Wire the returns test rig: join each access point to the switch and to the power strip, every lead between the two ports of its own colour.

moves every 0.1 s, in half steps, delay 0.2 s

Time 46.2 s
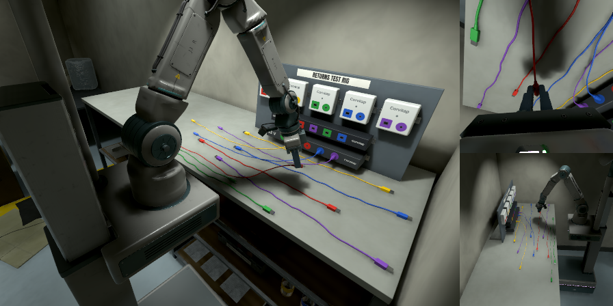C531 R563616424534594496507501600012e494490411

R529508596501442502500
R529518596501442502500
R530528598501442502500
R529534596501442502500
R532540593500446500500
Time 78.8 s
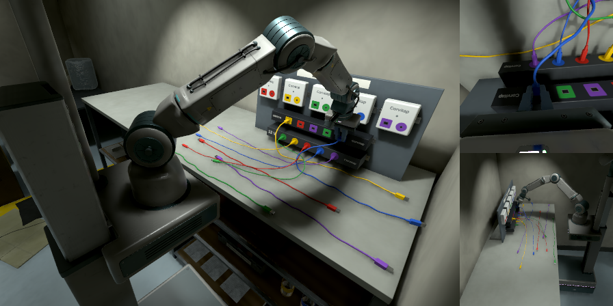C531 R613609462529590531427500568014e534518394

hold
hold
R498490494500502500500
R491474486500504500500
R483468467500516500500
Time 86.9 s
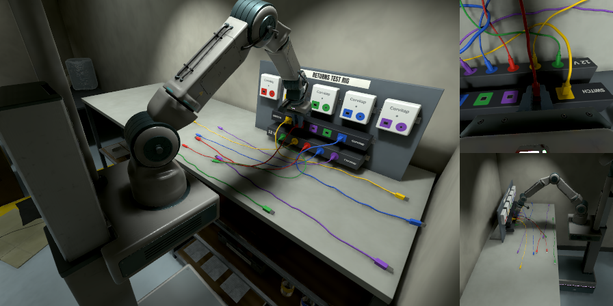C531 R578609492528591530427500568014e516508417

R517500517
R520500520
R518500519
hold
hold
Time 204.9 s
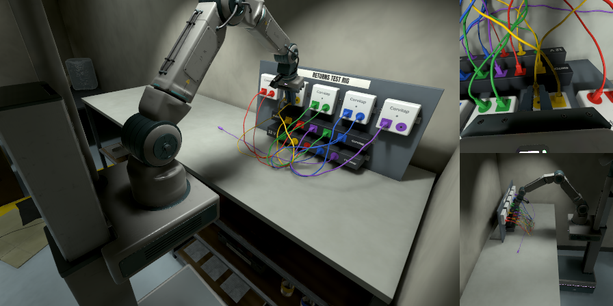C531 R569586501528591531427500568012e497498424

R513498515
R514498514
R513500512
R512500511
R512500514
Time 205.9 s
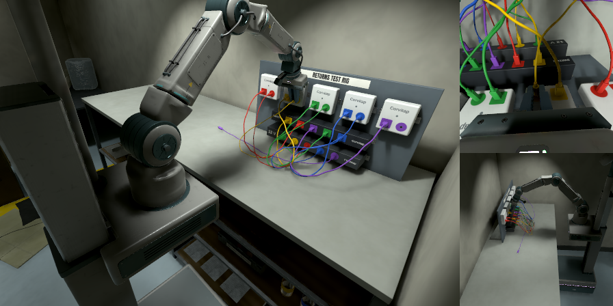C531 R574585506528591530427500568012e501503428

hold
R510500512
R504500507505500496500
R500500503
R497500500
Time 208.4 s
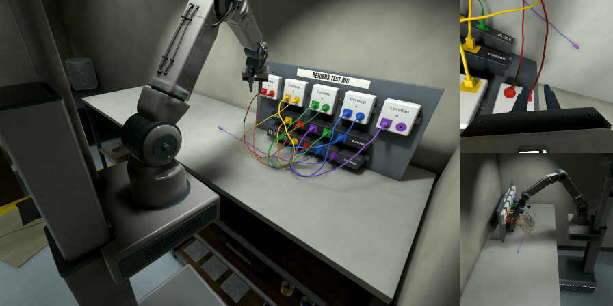C531 R528581527508584554401501515031e492494422

R392560558510456502500
R396570557510458502500
R401580553510460502500
R409586548508464504500
R433602536507472502500
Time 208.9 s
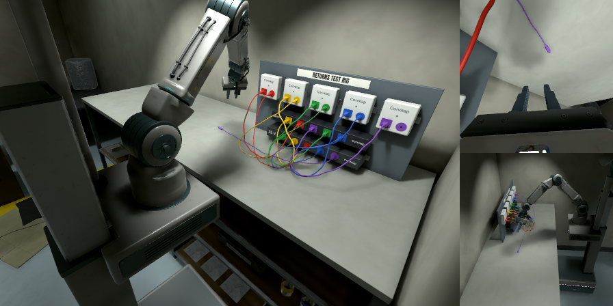C531 R501595542486579560403500477031e500503429

R458616522504482502500
R481620508
R494610502
R500584497
R503554497
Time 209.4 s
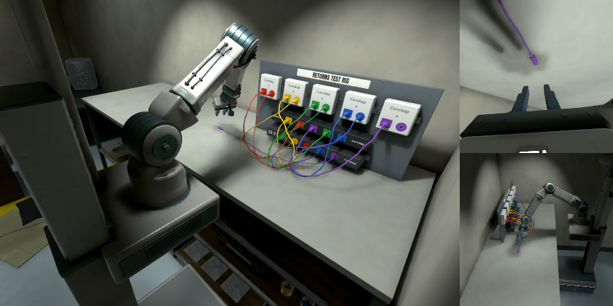C531 R488621548474577559408500460031e509523441

R502522499
hold
R500500500
hold
hold
hold
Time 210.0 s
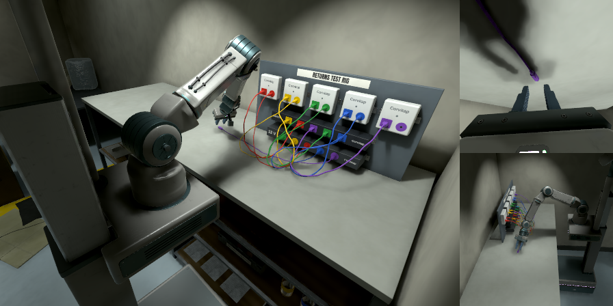C531 R488631548475577559408500460031e511532445

hold
R503498500
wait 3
R500516500
R500532500
R500538497500502500500
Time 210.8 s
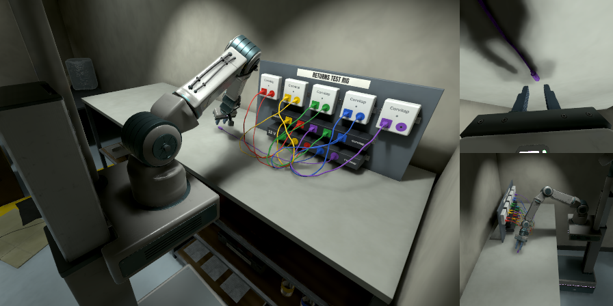C531 R489631548475577559408500460031e511532445

R502530499
R500522497
R500518500
hold
hold
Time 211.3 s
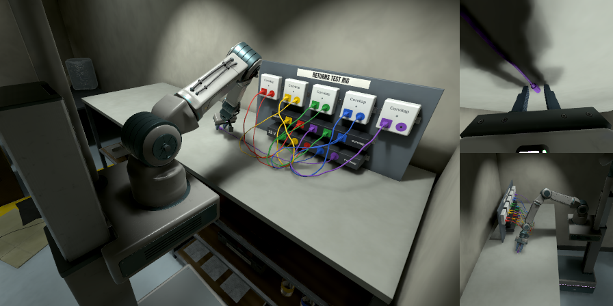C531 R489639548475577559408500461031e513537446

R500504500499500498469
hold
hold
hold
R501502502
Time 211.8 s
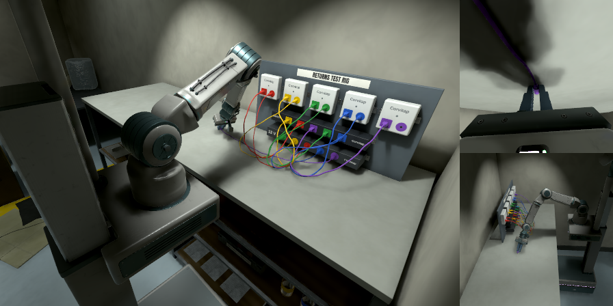C531 R489639548475577559408501461011e512537447

R501484492500500500500
R501466476
R497454434
R493460393
R493470367
R493476362
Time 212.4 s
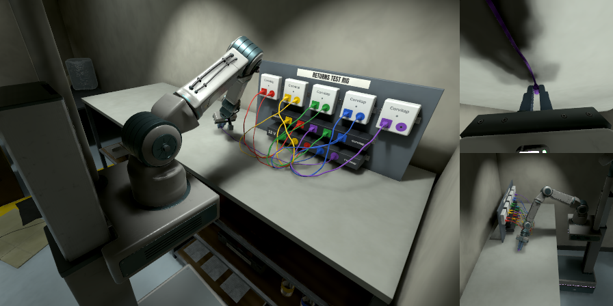C531 R489634542476577559408501461011e513531442

R492478360
R493478362
R499476362498500501500
R507476363498502501500
R523476363496504501500
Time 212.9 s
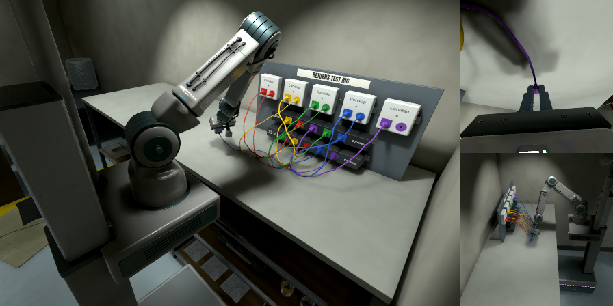C531 R487627509476577559408501462011e521516420

R537478367496508501500
R556480374494510500500
R570480381493512498500
R583480388493514498500
R591482394493516498500
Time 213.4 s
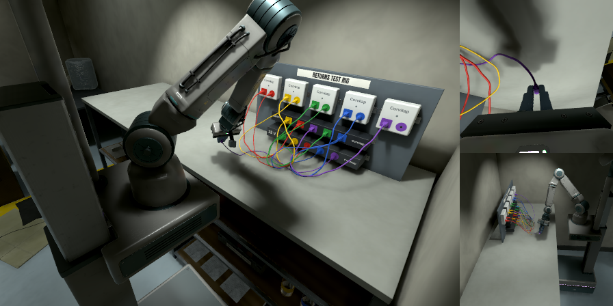C531 R495622475479578558406500466011e525506391

R595482396492518496500
R597482397490518498500e460482397
R597482397490518498500
R599480400492518499500
R603478405494520500500
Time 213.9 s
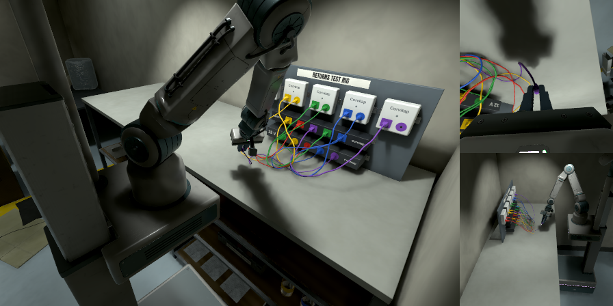C531 R517617449489583555402500480011e519501360

R607472412496522498500
R612468421499524498500
R618462429502526499500
R621456439506530500500
R625452449507532499500
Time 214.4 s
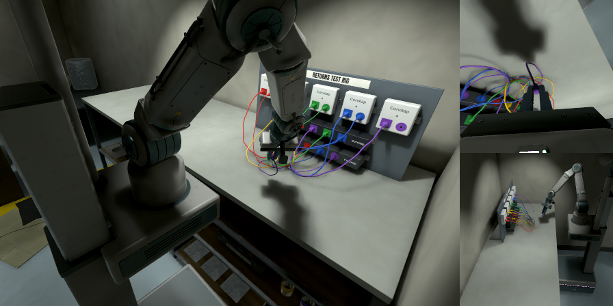C531 R543611426499585552400500497011e509501341

R626448457509532498500
R628448462510532497500
R629448464510532497500
R633450471510532497500
R635456486507534496500
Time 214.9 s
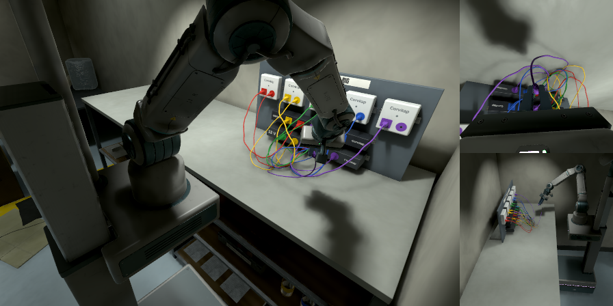C531 R574599413514582556403500523011e508504334

R636462503505534496500
R636470524503532495500
R634478541502530496500
R632486554502530499500
R627492563499528498500
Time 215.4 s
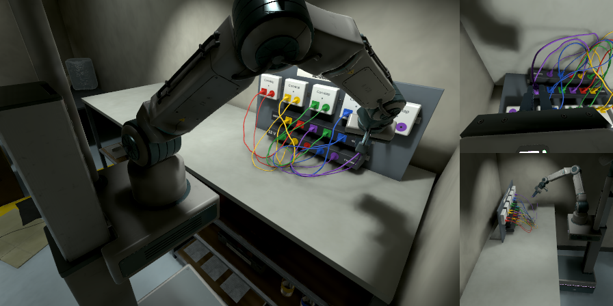C531 R608588411531577555413500549011e518508342

R615498568499524498500
R598504564500520497500
R571510550500512497500
R543512535
R517510520
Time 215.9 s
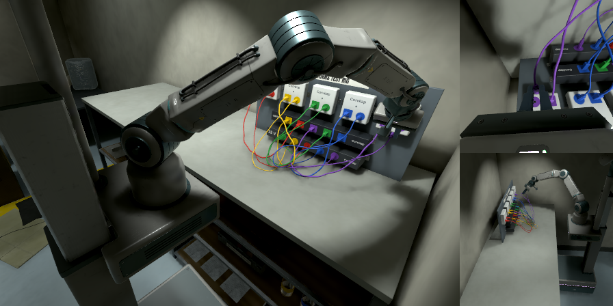C531 R637586426542577548425500566011e534518365

R505504506
hold
hold
hold
R498500501
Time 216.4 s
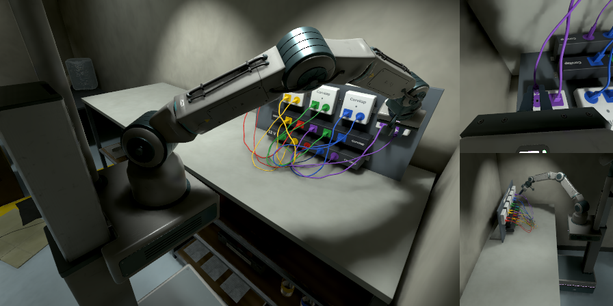C531 R643588431544577547427501568011e538523370

R500500503
R505494506
R511490509
R513486512
R513488512501498502500
R514492514
R516498516500500500500
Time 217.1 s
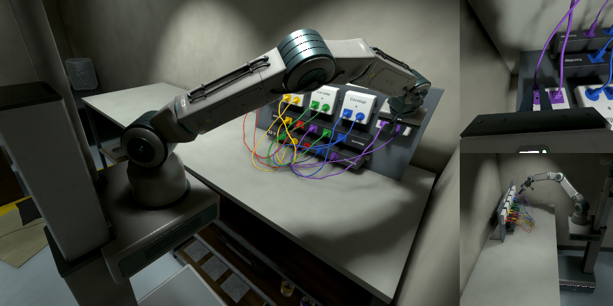C531 R644586432544577547427501568011e539524372

R513500515
R512498514
R510498512
R513498515
R514500517
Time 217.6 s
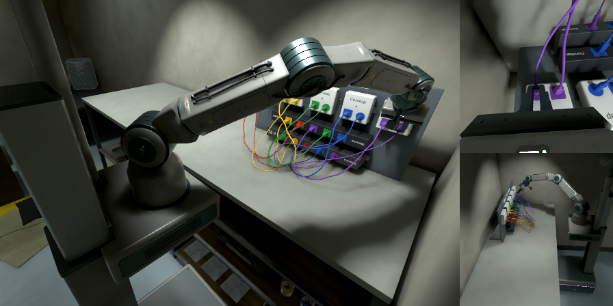C531 R648585435543577547426500568011e541528376

R518500519
R518500519
R520500520
R520502520
hold
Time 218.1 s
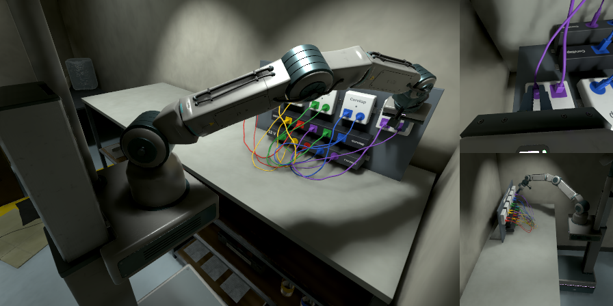C531 R649585437542578546426500567011e543532380

R518502521
hold
hold
R512502514
R506502508
R501502502
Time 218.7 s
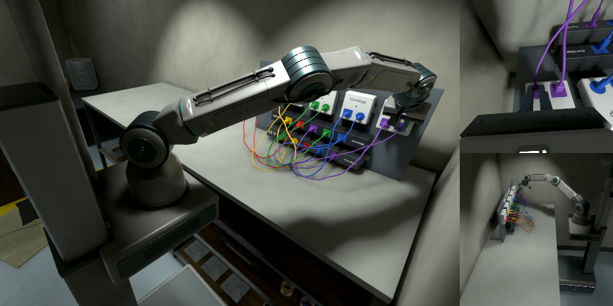C531 R649585437542579546426500568011e543532381

R497502500
R496502501
R497502500
hold
R497502500
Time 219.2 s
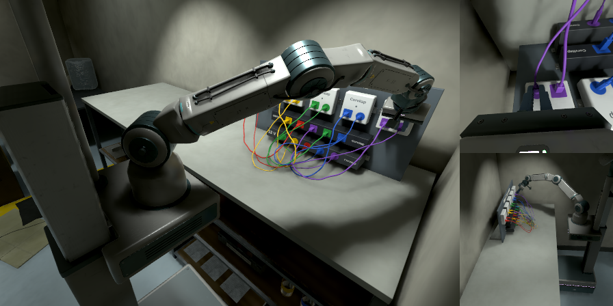C531 R649585437544577547427501568011e541529378

hold
R499502498500500503515
hold
R499500498500500500500
hold
R493490495
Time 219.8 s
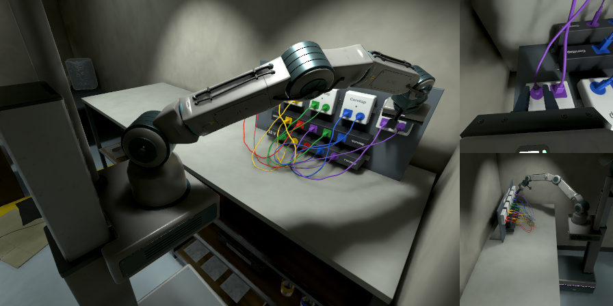C531 R649585436543577547427500568026e542530378

R488472489
R475454474
R458442457
R447440443
R440442438
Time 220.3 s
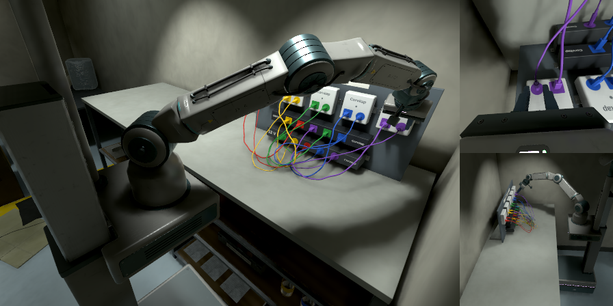C531 R646581434544577547427500568026e539525375

R439448437
R439450437
R448456445
R461466460
R479482478
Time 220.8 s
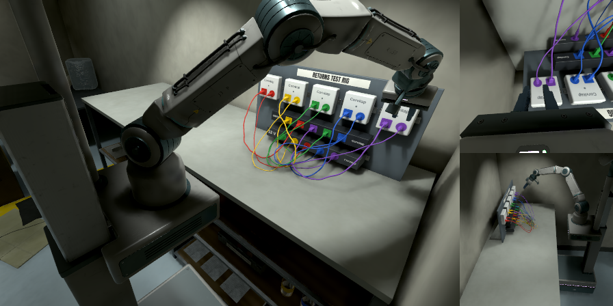C531 R632567419544577547427500568026e525507362

R492492491
hold
hold
hold
hold
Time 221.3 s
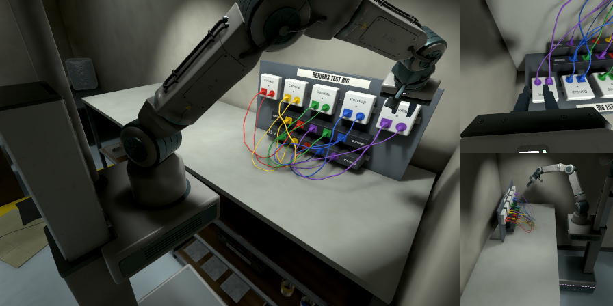C531 R627562413544577547427500568026e519502358

hold
hold
hold
hold
hold
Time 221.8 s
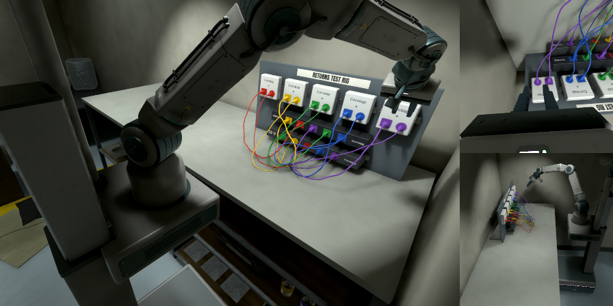C531 R627562413544577547427500568026e519502358

hold
hold
hold
hold
hold
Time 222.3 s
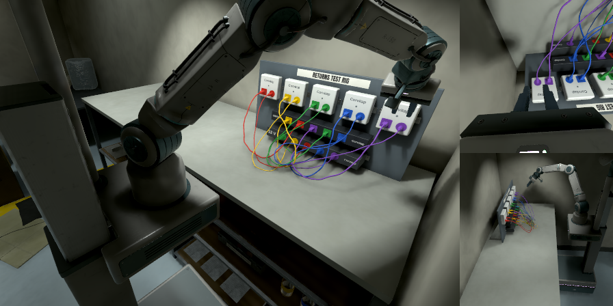C531 R627562413544577547426500568026e519502358

done
